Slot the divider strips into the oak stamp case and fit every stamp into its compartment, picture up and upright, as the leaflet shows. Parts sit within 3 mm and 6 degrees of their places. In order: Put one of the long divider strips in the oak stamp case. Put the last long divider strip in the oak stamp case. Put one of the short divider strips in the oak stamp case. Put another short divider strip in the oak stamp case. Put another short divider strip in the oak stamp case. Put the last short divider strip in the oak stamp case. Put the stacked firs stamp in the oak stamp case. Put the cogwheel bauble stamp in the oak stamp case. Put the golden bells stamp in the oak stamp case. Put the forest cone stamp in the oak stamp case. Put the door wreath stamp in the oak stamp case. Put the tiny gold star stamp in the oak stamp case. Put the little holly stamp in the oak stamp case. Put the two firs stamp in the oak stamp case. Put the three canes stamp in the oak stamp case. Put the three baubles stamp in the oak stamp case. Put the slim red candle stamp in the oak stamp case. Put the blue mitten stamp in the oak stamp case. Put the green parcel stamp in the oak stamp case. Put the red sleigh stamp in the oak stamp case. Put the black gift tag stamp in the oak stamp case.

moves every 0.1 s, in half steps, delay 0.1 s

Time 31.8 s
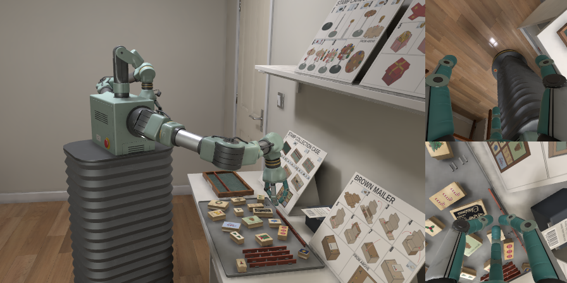C514 R573646601516599503565492425014t500485646i512507646m487507647e519581544 L421592750500600499600500492142t500582647i571459647m429459647e360557776

R530530431
R519532456499500498500
R511528475
R503518489
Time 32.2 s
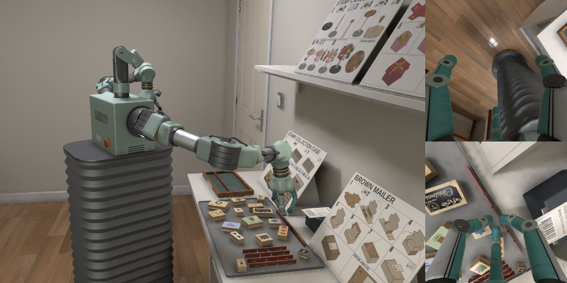C514 R579651589517599504565492425014t500485646i513507646m487508647e517581541 L421592750500600499600500492142t500582647i571459647m429459647e360557776

hold
hold
hold
hold
R498504501
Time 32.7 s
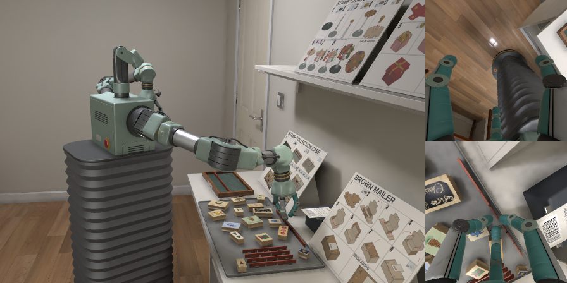C514 R579653588517598503565491425014t500485646i513507646m487508647e517581541 L421592750500600499600500492142t500582647i571459647m429459647e360557776

R498512501
R498522501
R497528499
R497528499
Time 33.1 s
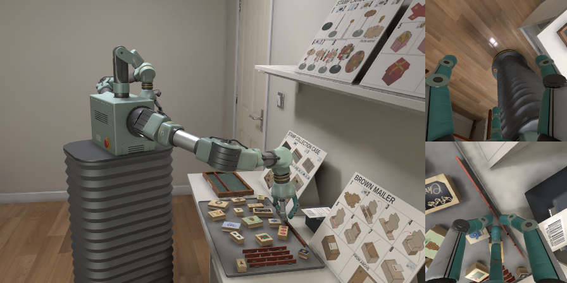C514 R579655588517598503565491425014t500485646i513507646m487508647e517582541 L421592750500600499600500492142t500582647i571459647m429459647e360557776

R497524499
R496516499
R494508500
R492502501
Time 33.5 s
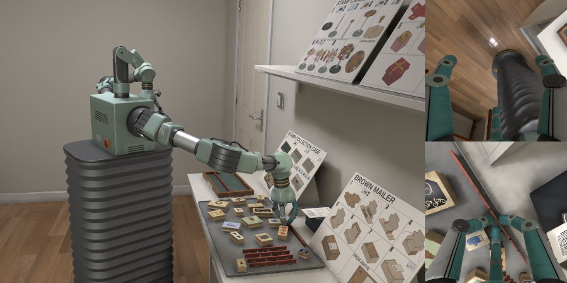C514 R579660588517598503565491425014t500485646i513507646m487508647e517583542 L421592750500600499600500492142t500582647i571459647m429459647e360557776

R491502499
hold
R496500499
hold
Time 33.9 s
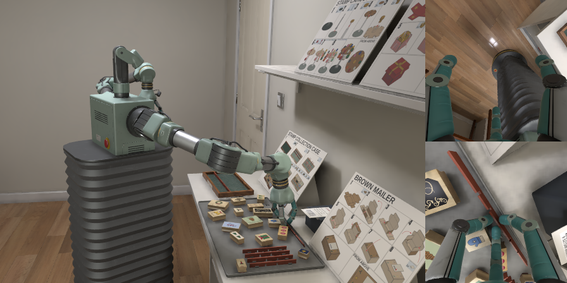C514 R578660588517598503565491425014t500485646i513507646m487508646e517583541 L421592750500600499600500492142t500582647i571459647m429459647e360557776

hold
Rt500504500i497498500m503498500
Rm504497500
Rt500505500i496498500
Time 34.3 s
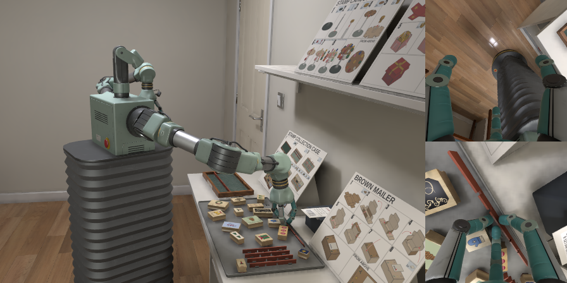C514 R578660588517598503565491425011t500487646i512507646m488507647e517583541 L421592750500600499600500492142t500582647i571459647m429459647e360557776

Rt500505500i500501500m504497500
Rt500499500i501500500m505497500
Rt500499500m505498500
Rt500502499i498499499m502499499
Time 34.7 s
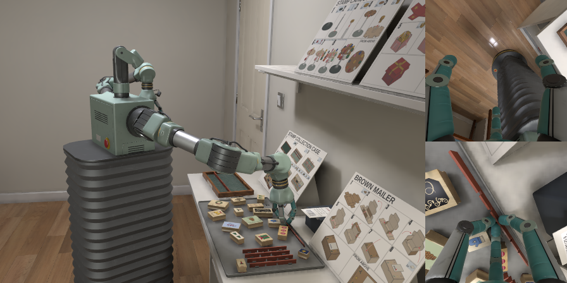C514 R578660588517598503565491425006t500489647i512507647m492504647e517583541 L421592750500600499600500492142t500582647i571459647m429459647e360557776

Rt500506498i494497497m505498496
Rt500507497i492496496m507497495
hold
R497494499
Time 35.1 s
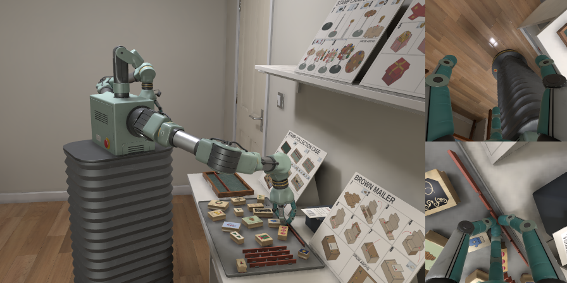C514 R578661588517598503565491425003t500492646i511506646m494503646e517583541 L421592750500600499600500492142t500582647i571459647m429459647e360557776

R497482499
R496466501
R493440511
R486420528
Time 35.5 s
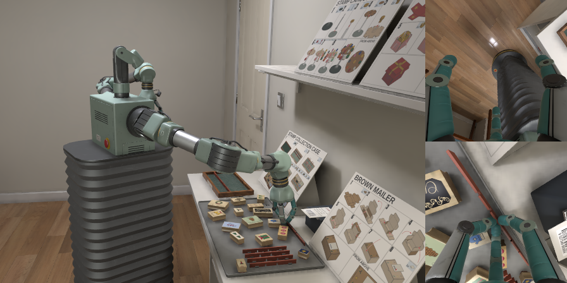C514 R578658588517598503565491425003t500492646i511506646m494503646e516583541 L421592750500600499600500492142t500582647i571459647m429459647e360557776

R468418563501500502500
R453430600499500504500
R438454630498498507500
R433474647497498509500
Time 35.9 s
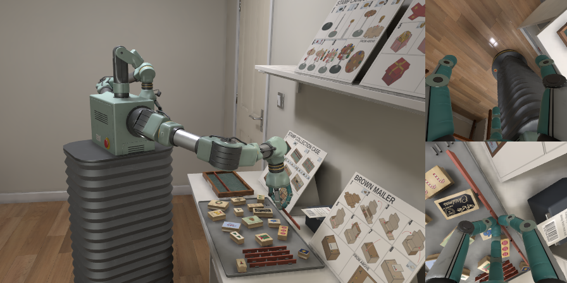C514 R574647598516599503565492425003t500492646i511506646m494503646e517581542 L421592750500600500600500492142t500582647i571459647m429459647e360557776

R430488652497496509500
R428494652497496511500
R428496652496496514500
R428496652496496514500
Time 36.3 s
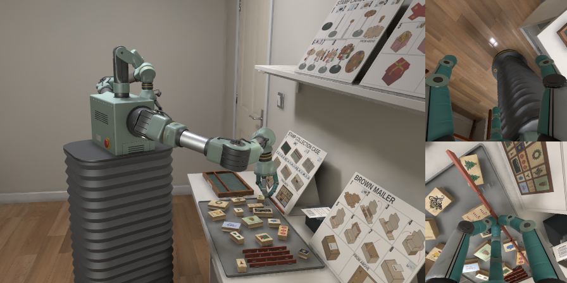C514 R563645622511599502567494426003t500492646i511506646m494503646e526585555 L421592750500600499600500492142t500582647i571459647m429459647e360557776

R429496654497498516500
R429496654497496516500
R430498652497496516500
R430496652497496516500
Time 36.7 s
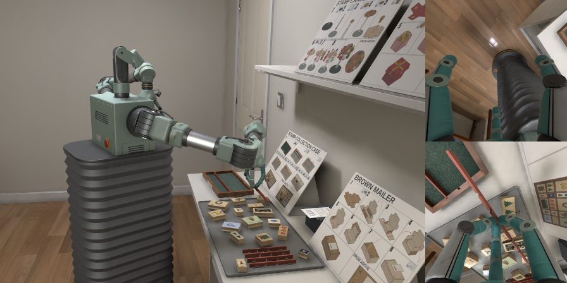C514 R552645647502600500569499427003t500492646i511506646m494503646e534589575 L421592750500600499600500492142t500582647i571459647m429459647e360557776

R430498652497496516500
R428496652497496516500
R428498652498496513500e492516661
R430498650498498513500
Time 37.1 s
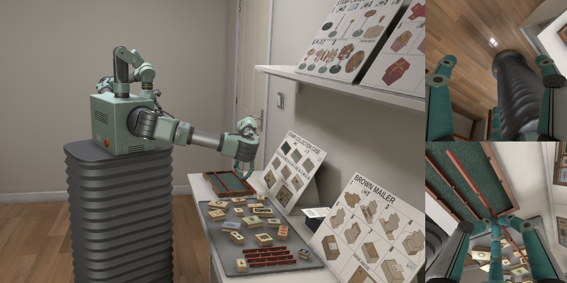C514 R541645671493600498570503429003t500492646i511506646m494503646e537591599 L421592750500600499600500492142t500582647i571459647m429459647e360557776

R433502640499498511500
R439508628499498509500
R449518606
R460526583499498504500
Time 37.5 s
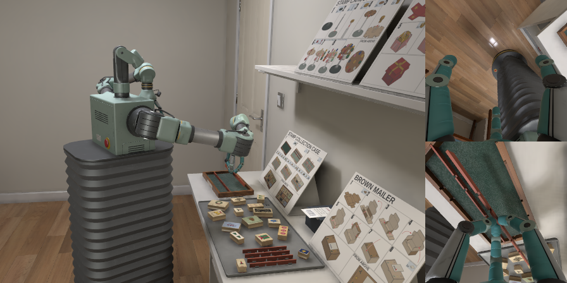C514 R530645694487599496571506430003t500492646i511506646m494503646e534593623 L421593750500600499600500492142t500582647i571459647m429459647e360557776

R473530553
R485530530
R493526511
R497518503
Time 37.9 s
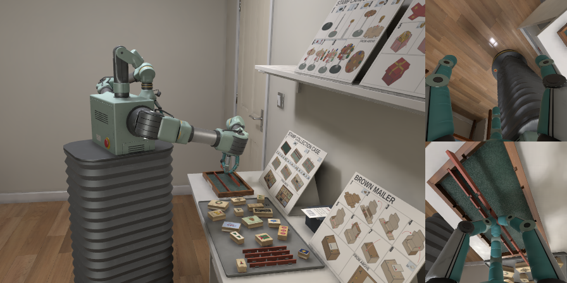C514 R526650703486599495571507430003t500492646i511506646m494503646e530595634 L420593750500600499600500492142t500582647i571459647m429459647e360557776

R499512498
hold
R499504496
hold
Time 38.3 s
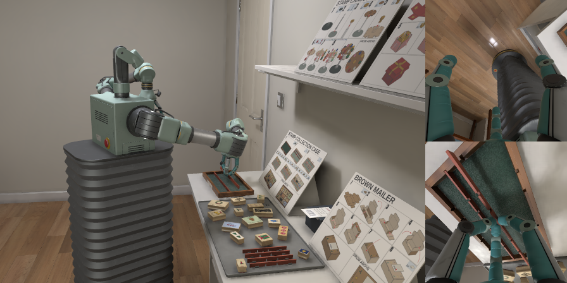C514 R526653703486599496571507430003t500492646i511506646m494503646e529596635 L421592750500600499600500492142t500582647i571459647m429459647e360557776

hold
hold
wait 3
R500496494
hold
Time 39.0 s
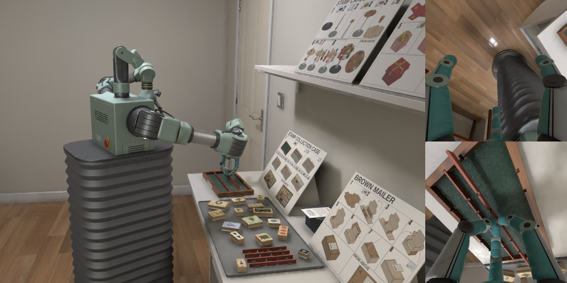C514 R526653703486599496571507430003t500492646i511506646m494503646e529597635 L421593750500600499600500492142t500582647i571459647m429459647e360557776

hold
hold
hold
R497502497502502487500
R495504497504504475500
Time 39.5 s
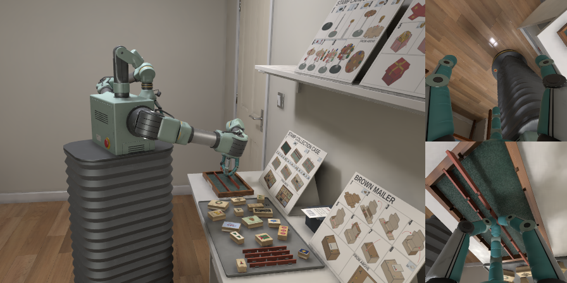C514 R526653703486599496571507430003t500492646i511506646m494503646e529597635 L421593750500600499600500492142t500582647i571459647m429459647e360557776

R495508497505504471500e504498492
R495508497505502477500e504492494
hold
hold
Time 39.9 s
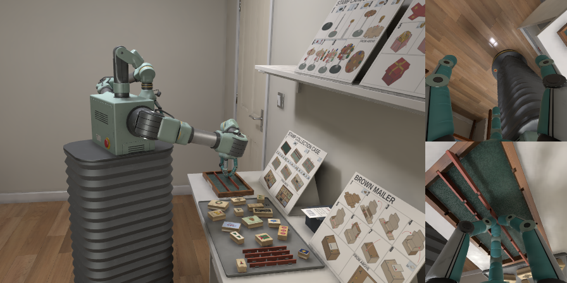C514 R526654703498600498570500429003t500492646i511506646m494503646e530596633 L420593750500600499600500492142t500582647i571459647m429459647e360558776

hold
hold
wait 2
R499498496501500497500
hold
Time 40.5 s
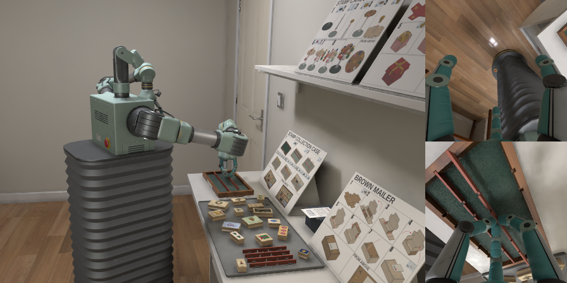C514 R526655703501600499570499429003t500492646i511506646m494503646e530596633 L421593750500600499600500492142t500582647i571459647m429459647e360557776

R499500496
R501502496
R501506496
R501508497
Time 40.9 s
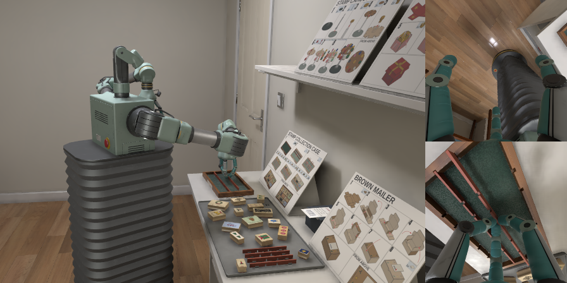C514 R526655703502600499570498429003t500492646i511506646m494503646e530596633 L421593750500600499600500492142t500582647i571459647m429459647e360557776

R499510498
R499510498e499496504
R499510496
R499508498
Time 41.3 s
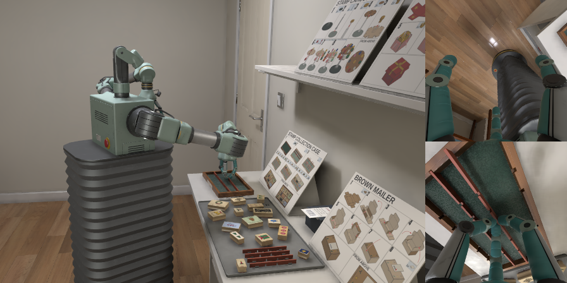C514 R526657703502600499570498429003t500492646i511506646m494503646e530597633 L421593750500600499600500492142t500582647i571459647m429459647e360557776

R499510496
R499508498
hold
hold
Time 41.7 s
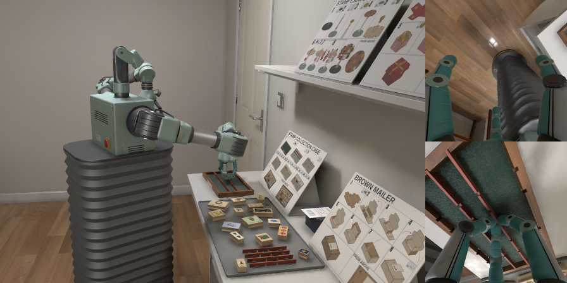C514 R526659703502600499570498429002t500492646i511506646m494503646e530597633 L421593750500600499600500492142t500582647i571459647m429459647e360557776

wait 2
R499500498t500501499i495497498m503499498
Rt500497501i499500500m497502500
R499498498t500494501i501501500m494504501
R499494496t500494501i502501500m494504501
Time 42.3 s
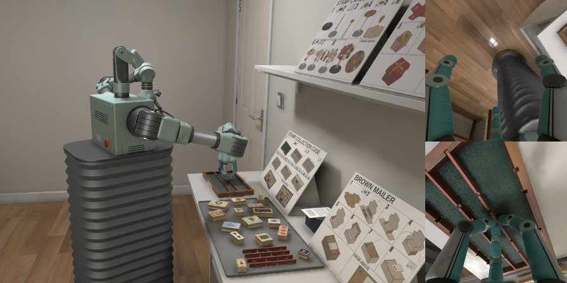C514 R526659703502600499570498429005t500490646i511506646m492504646e530597633 L421592750500600499600500492142t500582647i571459647m429459647e360557776

R499490496t500495500m495504501
R499484496t500498500m498501500
R499480498
R499482498t500501500
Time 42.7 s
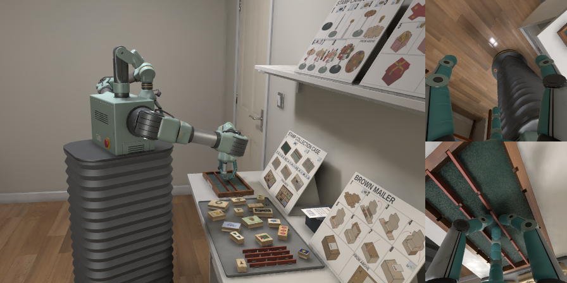C514 R526658703502600499570498429014t500485647i513507646m487507647e530596633 L421593750500600499600500492142t500582647i571459647m429459647e360557776

hold
hold
hold
hold
R500482494t500497500i502501500m498501500
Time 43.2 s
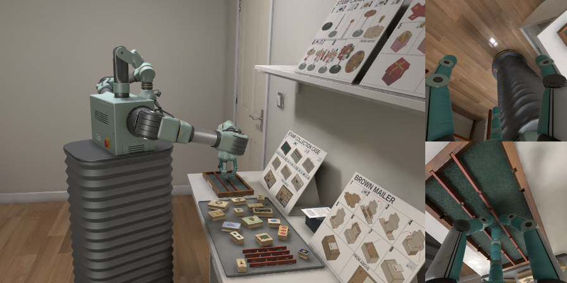C514 R526656703502600499570498429013t500486646i513507646m487507646e530595633 L421593750500600499600500492142t500582647i571459647m429459647e360557776

R502468487500502500500
R507452464500506500500
R514446434500510500500
R522452396500516500500
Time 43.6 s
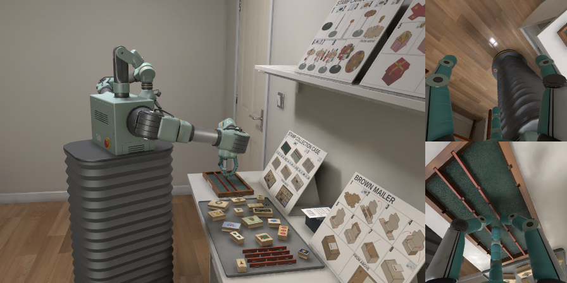C514 R526652700502600499569498428018t500483646i515508646m485508646e532593631 L420593750500600499600500492142t500582647i571459647m429459647e360557776

R529464366500522500500
R533480346501530502500
R534490337501534502500
R535496332501538502500e503506339
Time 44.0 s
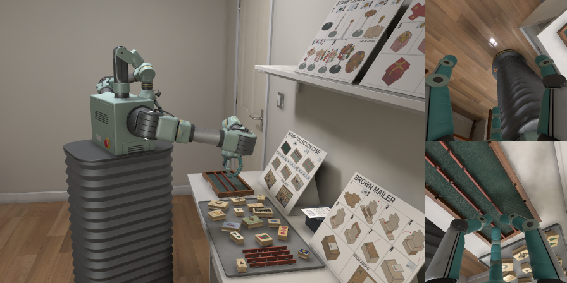C514 R531647680502600500560499420018t500483646i515508646m485508646e537589613 L421592750500600499600500492142t500582647i571459647m429459647e360557776

R535498332500542500500e491506341
R535498332500544500500
R535498332498546501500
R535498332498548501500
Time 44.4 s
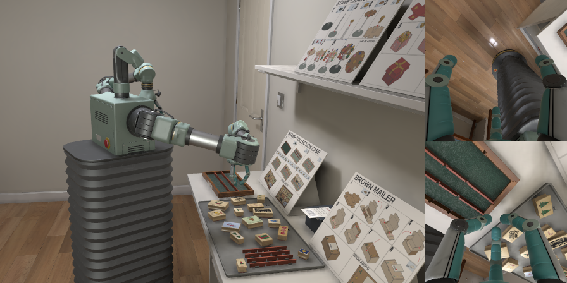C514 R537647654501600500540499408018t500483646i515508646m485508646e537590587 L421592750500600499600500492142t500582647i571459647m429459647e359557776

R535498332498550501500
R536498334500552500500
R536498334500552500500
R536498334500552500500
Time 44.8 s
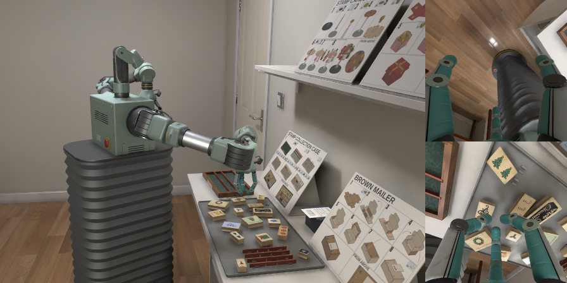C514 R543647628501600499514499401018t500483646i515508646m485508646e529587562 L421592750500600499600500492142t500582647i571459647m429459647e360557776

R536498334500552500500
R536498334500552500500
R535498332500552500500
R536496334500552500500
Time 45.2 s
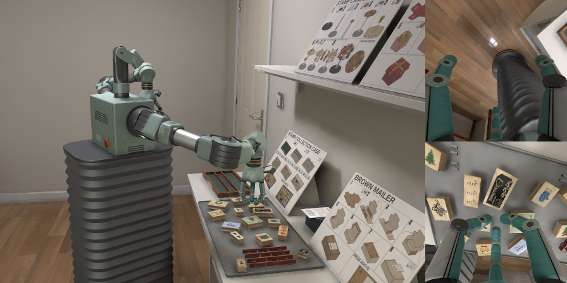C514 R548647601500600499485499401018t500483646i515508646m485508646e517580542 L421592750500600499600500492142t500582647i571459647m429459647e360557776

R536496334499550498500
R536496334499550498500
R534496335499548498500
R533496333502546499500
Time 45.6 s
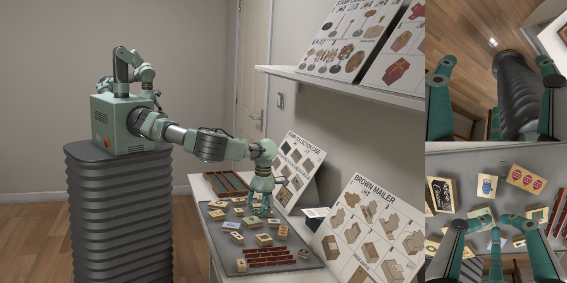C514 R554647575500600499458499409018t500483646i515508646m485508646e506571530 L421592750500600499600500492142t500582647i571459647m429459647e360557776

R534496335502544499500
R536498334500540500500
R534498337499536498500
R533502346499532498500
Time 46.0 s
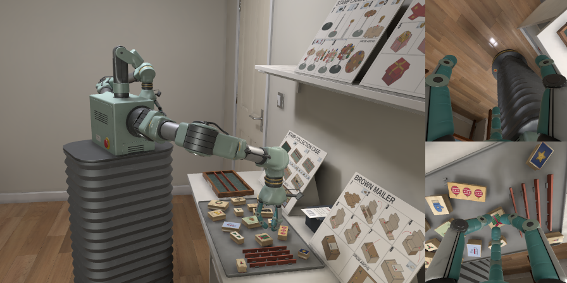C514 R560647549500600500438500422018t500483646i515508646m485508646e499564525 L421592750500600499600500492142t500582647i571459647m429459647e360557776

R529508360499526498500
R522516383500520500500
R518524408500516500500
R511530437
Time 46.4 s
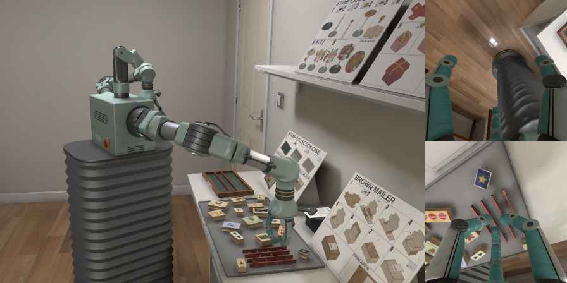C514 R565649527500600501427500431018t500483646i515508646m485508646e499564525 L421592750500600499600500492142t500582647i571459647m429459647e360557776

R504530463
R501520483497502499500
hold
hold
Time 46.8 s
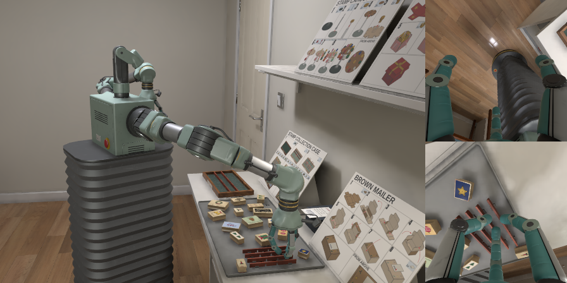C514 R566654521500600501425500434018t500483646i515508646m485508646e501568526 L421592750500600499600500492142t500582647i571459647m429459647e360557776

hold
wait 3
R497496503
R496496506
hold
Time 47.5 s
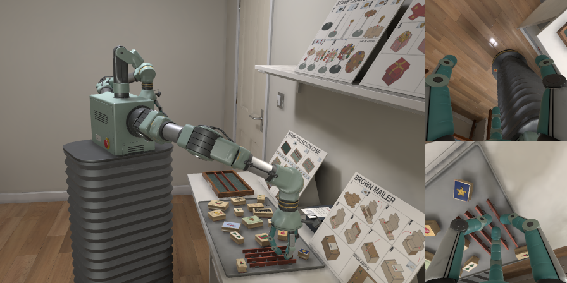C514 R566654521500600500425500434018t500483646i515508646m485508646e501568526 L421592750500600500600500492142t500582647i571459647m429459647e360557776

hold
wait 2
R497506499
R497514499
R496524499
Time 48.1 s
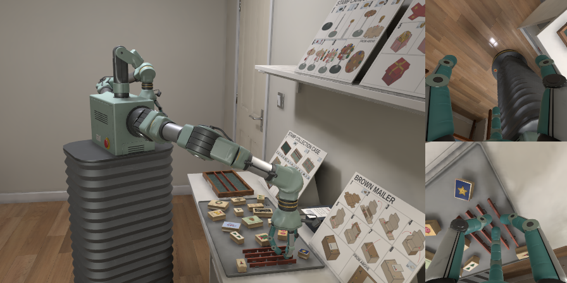C514 R566654521500600500425500434018t500483646i515508646m485508646e501567526 L421592750500600499600500492142t500582647i571459647m429459647e360557776

R496528501
R496528501
R498524501
R498516501
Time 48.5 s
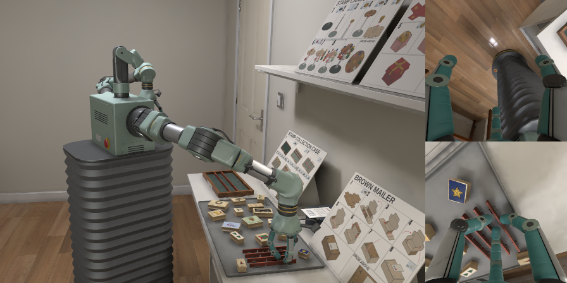C514 R566658521500600500425500434018t500483646i515508646m485508646e502569527 L421592750500600499600500492142t500582647i571459647m429459647e360557776

hold
hold
hold
hold
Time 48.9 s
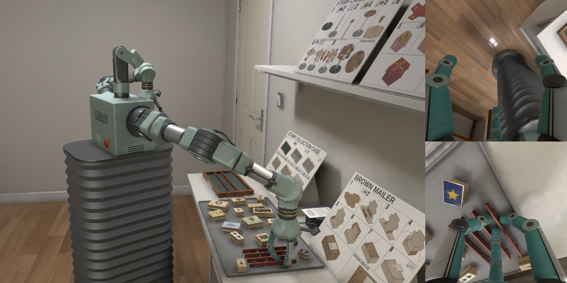C514 R566661521500600500425500434018t500483646i515508646m485508646e503570528 L421592750500600499600500492142t500582647i571459647m429459647e360557776

Rt500505500i496498500m504498500
hold
Rt500505500i496498500m504498500
Rt500505500i496498500m504498500
Rt500506500i496498500m504498500
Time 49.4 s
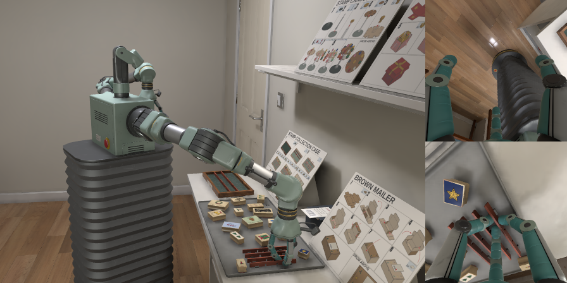C514 R566661522500600500425500434010t500487647i511506647m489506647e503570528 L421592750500600499600500492142t500582647i571459647m429459647e360557776

Rt500506500i500500499m505497500
Rt500506499i500500499m505497499
Rm505497499
Rt500503498i493496497m504498497
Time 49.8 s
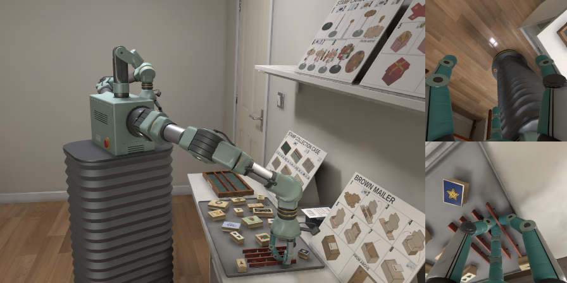C514 R566661521500600500425500434004t500493647i512507647m492504647e503570528 L421592750500600500600500492142t500582647i571459647m429459647e360557776

Rt500506496i489493495m508495495
R498490501t500507496m508495494
R498474501i490494495
R495450510
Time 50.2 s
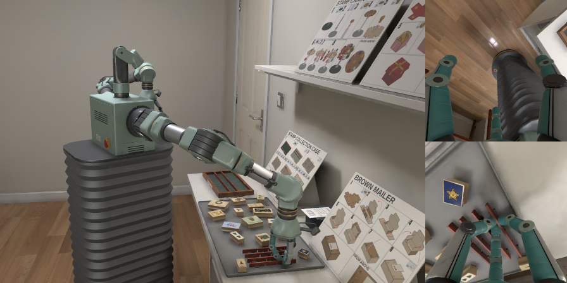C514 R566660521500600500425500434002t500493646i511506647m493503646e503570528 L421592750500600499600500492142t500582647i571459647m429459647e360557776

R492426526e475476481
R485418562
R477428602
R471448636500498500500t500505497i492495495m507497496
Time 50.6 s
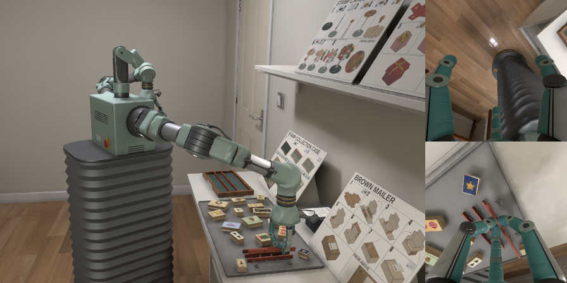C514 R565650527500600500425500434002t500493646i510506647m493503646e500566525 L421592750500600500600500492142t500582647i571459647m429459647e360557776

R468470658t500504498i493495497m505497498
R467484667
R464494672m505497497
R464496672
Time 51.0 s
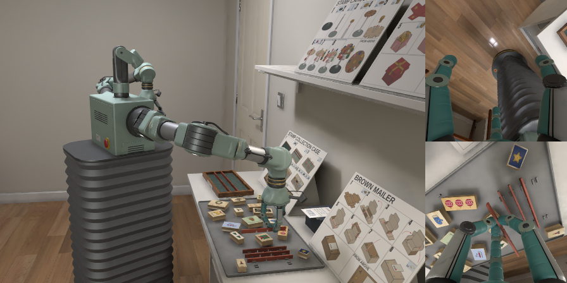C514 R561646551500600499426500433002t500493647i510506647m493503647e498564525 L421592750500600499600500492142t500582647i571459647m429459647e360557776

R464498670502498499500
R464496670
R464496670
R464496672500498500500
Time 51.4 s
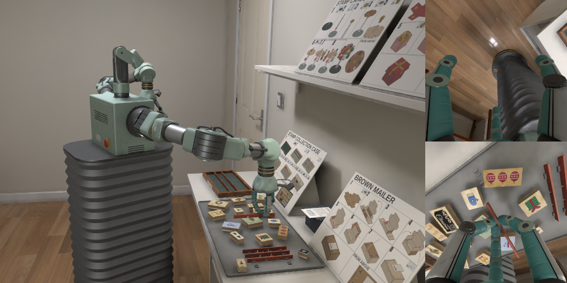C514 R555646578500600500426500433002t500493647i510506647m493503646e505570529 L421592750500600499600500492142t500582647i571459647m429459647e360557776

R464498672
R464498672503496501500e581564598
R464498670e581556612
R466496669
